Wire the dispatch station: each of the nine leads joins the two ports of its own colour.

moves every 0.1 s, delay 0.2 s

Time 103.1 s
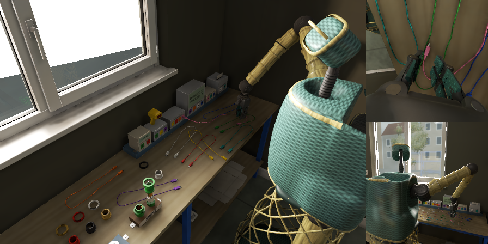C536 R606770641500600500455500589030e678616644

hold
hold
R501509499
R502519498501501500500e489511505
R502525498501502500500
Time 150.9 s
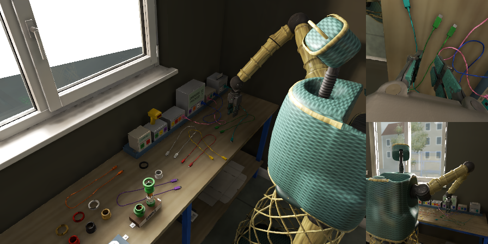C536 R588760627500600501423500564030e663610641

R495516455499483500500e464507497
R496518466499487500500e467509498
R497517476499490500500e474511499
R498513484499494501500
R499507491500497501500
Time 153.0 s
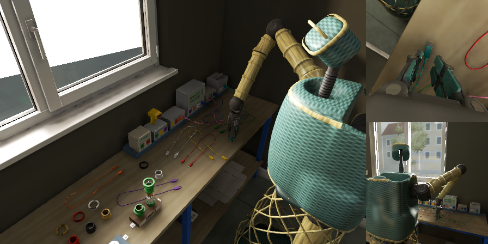C536 R585779599500600500405500530030e638620640

R500510500e497509502
R500505500e498505501
Re500502501
hold
hold
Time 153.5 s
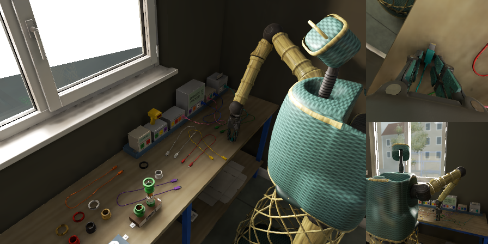C536 R585785599500600500405500530030e635627642

hold
hold
R500501500500499500470
hold
R499501500
hold
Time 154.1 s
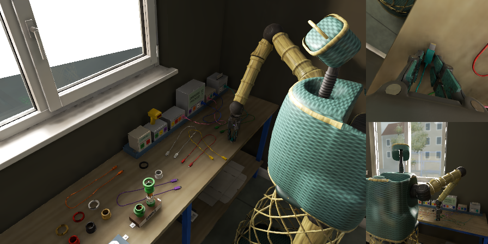C536 R585785599500600500405499530019e635627642

R499497500
R499489500500501500500
R500479499500503500500
R500470499500507500500e516477496
R500462501500512500500e523472495
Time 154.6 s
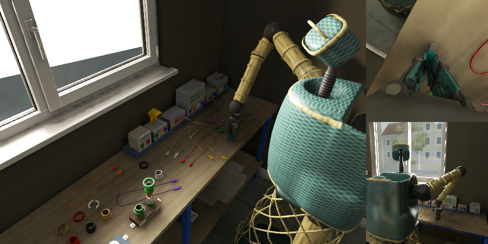C536 R585782599500600500405500531015e635625641

R500455504500517499500e529468493
R500457515500523499500e535472495
R499467532500529499500e539482499
R499481547500531500500e536494503
R499493555500531500500e530503506
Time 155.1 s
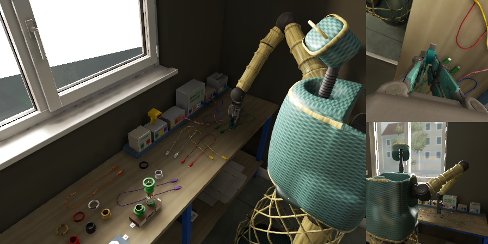C536 R585761604500600500419500559015e650610639

R498499558500530500500e523507507
R498500558501529499500e518509506
R499500557501529499500
R499500557501529500500
R498500558501529500500e506507504
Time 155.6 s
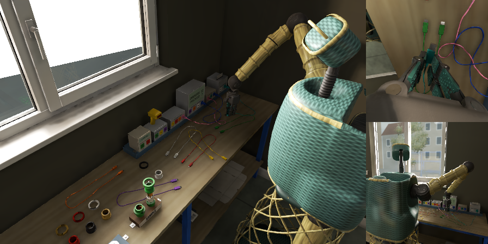C536 R585758634500600499465501593015e666611642

R498500558501529500500e504510505
R498500557501529500500e501511505
R499500557501529500500e497512505
R499502557501529499500e493512505
R497504557501529499500e488514505
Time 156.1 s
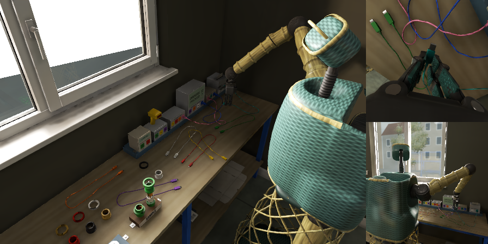C536 R585758669500600499525501597015e670618645

R493511549502525500500e482519506
R486522537502518500500
R481524526501511500500
R478517519501505500500
R480508514
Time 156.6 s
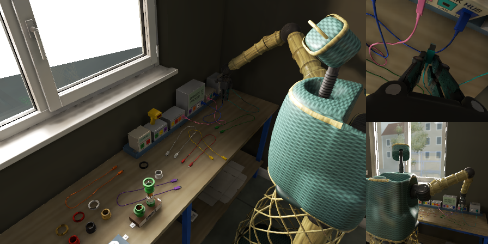C536 R580765693501600499561500579015e659630648

R484502509
R489500506
R493499503
R496499501
hold
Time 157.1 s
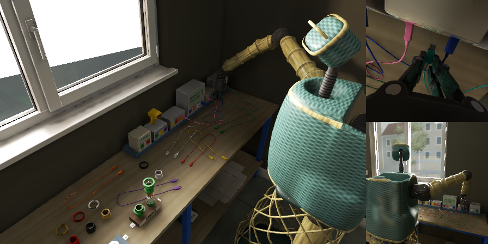C536 R573768699501600500562500579015e652635649

hold
hold
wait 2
R493498500
R488498501
R488498502
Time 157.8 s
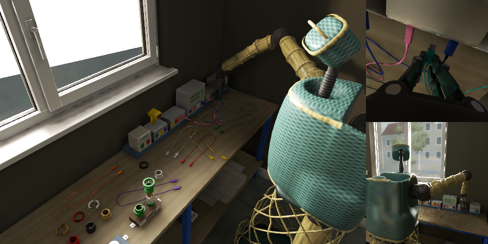C536 R571767699500600500562500579015e650635648

R492499503
R494499504
R494499504e498506501
hold
R496499501
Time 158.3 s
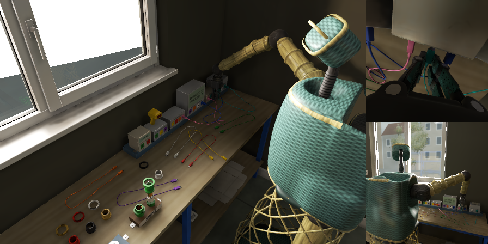C536 R567767701501600500562500579015e647637648

R498499500501500501500
R498499500
hold
R495499502
R493499504
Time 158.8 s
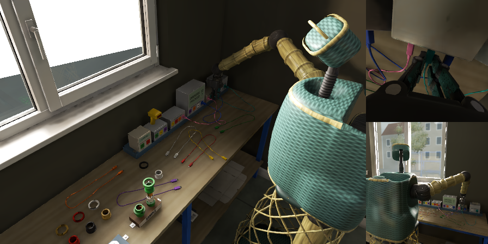C536 R566767701501600500562500578015e647638648

R491499506
R489499507
R490499507
R491499506
hold
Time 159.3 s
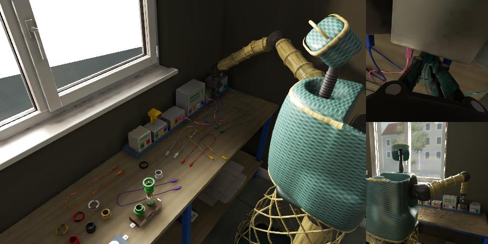C536 R565767702502600499562500579015e645640648

R490499506
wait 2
R495499502
R500499498
R501499497
R501498498
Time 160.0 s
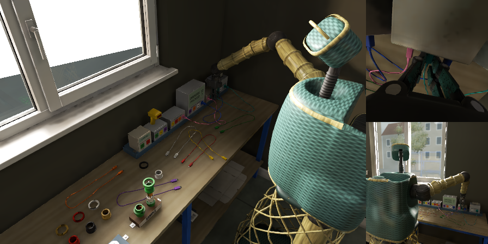C536 R565767702502600499562500578015e644639648

hold
hold
R500499499500500500500 B500500500
hold
hold
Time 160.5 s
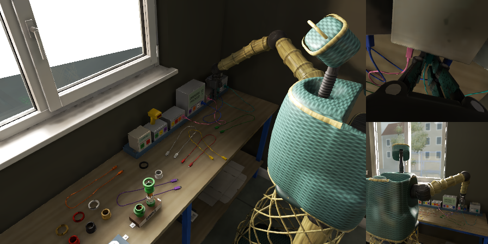C536 R565767702501600500562500578015e645638648

hold
R500499499500500500515
hold
hold
R500499499
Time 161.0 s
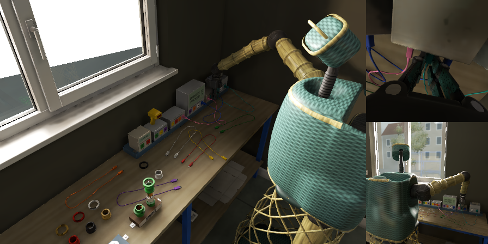C536 R565767702501600500562500578020e645638648

R501498498
R503494497
R505488494500499500500
R507481490
R505479482500497501500
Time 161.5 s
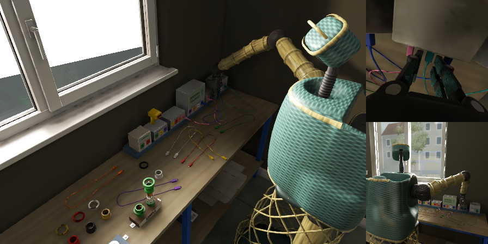C536 R566766701501600500562500578030e647635648

R498483469500492501500
R489489458500487500500e501482494
R478495451500484500500e490488494
R471499450500482500500e483491493
R468501452500481500500e477495493
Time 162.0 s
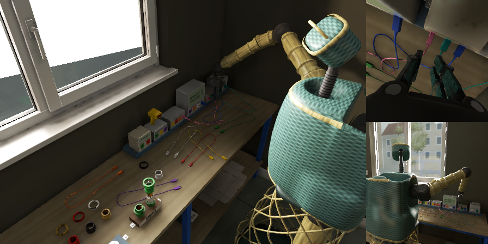C536 R566758689499600500552500585030e651626646

R466501454500482500500e476498493
R464501454500482501500
R464501454499481501500
R464500455499481501500
R464500455500482501500e473502491
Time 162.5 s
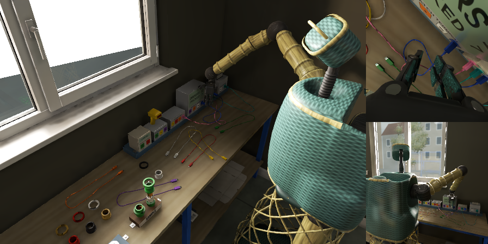C536 R548758663499600501520499598030e638623642

R466501454500482501500e473504491
R467501453499482501500e472504489
R467500453499482501500e473503488
R467500453500481501500e472504487
R468501452500481501500e471505486
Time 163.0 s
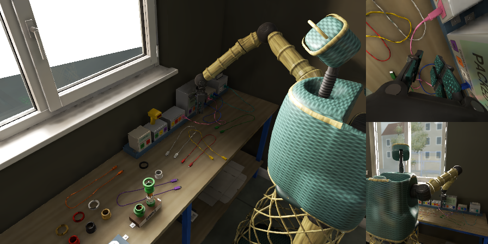C536 R527759635497600500482500598030e619624635

R468501452499482501500e471507486
R468500453499482501500e471508485
R468501453499481501500e470509484
R467501452499481501500e470510483
R467501452499482501500e470512482
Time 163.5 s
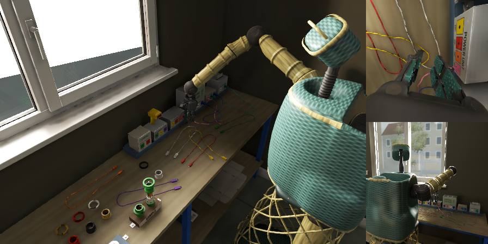C536 R509759610497600498449500586030e602628626

R468502452499482501500e471513481
R468502453499482501500e471514480
R468506453499482501500e470517478
R470510456500482501500e471520478
R475515463500485501500
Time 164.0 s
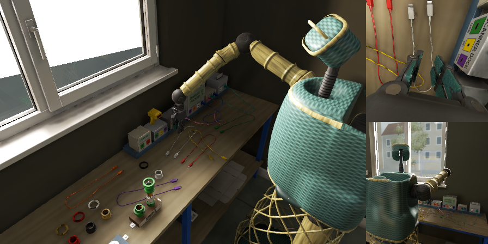C536 R493760586497600496425501566030e589633618

R481516471499488501500
R486516479499491501500
R491513486500494501500
R495508492500497501500
R498503497
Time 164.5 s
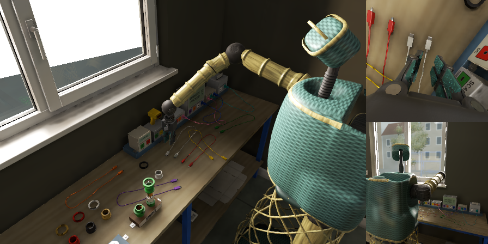C536 R480769567498600494410500543030e574645606

R500501499500499500500
hold
R500500500
hold
R501503500
